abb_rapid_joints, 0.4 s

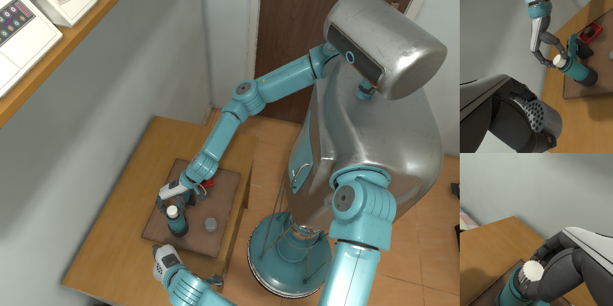R joints 63 -5 -88 64 26 -54 84, 517 148 179, 2 30 -95, 99 10 5, 30, tips 15 24 125, 21 69 126, 4 69 125. L joints 29 71 -35 105 84 -42 -40, 477 348 258, 30 7 -95, -57 81 -12, 49, tips 15 -15 124, 21 -78 125, 4 -79 125. Torso joints 449. Base. Camera 274 527 1107, 7 -57 -82, -99 -12 0
T_ROB_R: MoveAbsJ [63.5,-5.1,-87.6,64.3,25.5,-54.5,84.5], vmax, fine, tool0;
T_ROB_R: g_MoveTo 30.1;
T_ROB_R: Set_thumb [15.1,24.0,124.7];
T_ROB_R: Set_index [21.2,69.4,125.6];
T_ROB_R: Set_middle [3.7,68.7,125.3];
T_ROB_L: MoveAbsJ [28.6,70.8,-34.8,104.6,84.1,-42.4,-40.4], vmax, fine, tool0;
T_ROB_L: g_MoveTo 49.2;
T_ROB_L: Set_thumb [15.2,-14.6,124.3];
T_ROB_L: Set_index [21.0,-78.5,125.3];
T_ROB_L: Set_middle [4.4,-79.2,125.3];
Set_torso [449.0];
Set_base [0.0,0.0,0.0];

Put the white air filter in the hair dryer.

T_ROB_R: MoveAbsJ [64.0,-4.7,-87.1,65.6,25.9,-55.6,84.4], vmax, fine, tool0;
T_ROB_R: g_MoveTo 36.8;
T_ROB_R: Set_thumb [15.1,19.8,124.9];
T_ROB_R: Set_index [21.3,73.2,125.8];
T_ROB_R: Set_middle [3.7,72.4,125.6];
T_ROB_L: g_MoveTo 33.9;
T_ROB_L: Set_thumb [20.2,-58.6,109.3];
T_ROB_L: Set_index [19.6,-49.9,117.5];
T_ROB_L: Set_middle [6.2,-62.3,120.4];
Set_base [-0.1,-0.1,0.0];
